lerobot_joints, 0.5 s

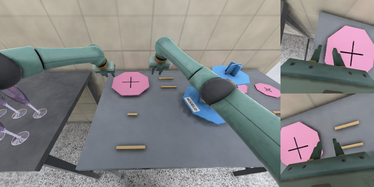R joints 86 4 -53 44 74 -99 -117, 725 -104 96, 37 4 -93, -2 -100 -5, 36. L joints 108 25 -114 65 103 -60 -119, 719 196 80, 47 -5 -88, -2 -100 4, 36. Torso joints 270. Base. Head 0 46. Camera 176 0 466, 70 0 -72, 0 -100 0
{"right_j1.pos": 85.5, "right_j2.pos": 3.8, "right_j3.pos": -52.7, "right_j4.pos": 44.2, "right_j5.pos": 74.2, "right_j6.pos": -99.4, "right_j7.pos": -117.2, "right_grip.pos": 33, "left_j1.pos": 107.8, "left_j2.pos": 25.0, "left_j3.pos": -113.7, "left_j4.pos": 65.1, "left_j5.pos": 102.8, "left_j6.pos": -59.6, "left_j7.pos": -119.5, "left_grip.pos": 33, "t1.pos": 269.6, "forward.pos": 0.0, "left.pos": 0.0, "turn_left.pos": 0.0, "pan.pos": -0.1, "tilt.pos": 45.7}

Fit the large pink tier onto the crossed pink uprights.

{"right_j1.pos": 83.2, "right_j2.pos": 3.2, "right_j3.pos": -55.0, "right_j4.pos": 42.6, "right_j5.pos": 69.3, "right_j6.pos": -92.3, "right_j7.pos": -122.3, "right_grip.pos": 33, "left_j1.pos": 105.8, "left_j2.pos": 25.5, "left_j3.pos": -113.2, "left_j4.pos": 60.0, "left_j5.pos": 107.0, "left_j6.pos": -64.7, "left_j7.pos": -121.9, "left_grip.pos": 33, "t1.pos": 269.7, "forward.pos": 0.0, "left.pos": 0.0, "turn_left.pos": 0.0, "pan.pos": 0.0, "tilt.pos": 45.7}
